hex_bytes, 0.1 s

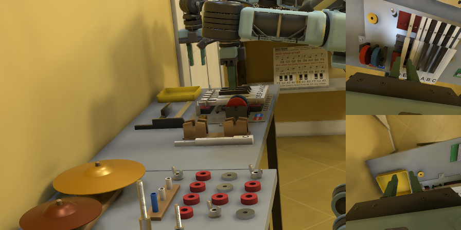R 47 363 2044, -1 100 0, 97 1 -24, 32. L 141 389 1727, -1 100 0, 24 0 97, 17. Base. Camera 468, -3 26 97, 99 11 0

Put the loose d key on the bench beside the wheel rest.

800800800800800800B688047FC86E800800800D91800800800
